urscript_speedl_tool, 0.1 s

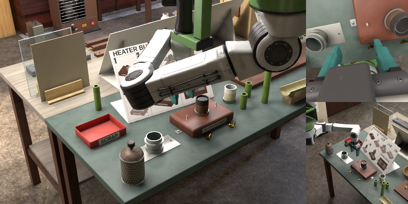R 91 751 1285, 0 100 0, 80 0 60, 68. Base. Camera 911, -1 51 86, 100 3 0

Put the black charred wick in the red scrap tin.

speedl(in_tool([0.022, 0.221, 0.008, 0.00, 0.00, 0.00]), a=5)
rq_move(72)
set_base([0.000, 0.000, 0.00])
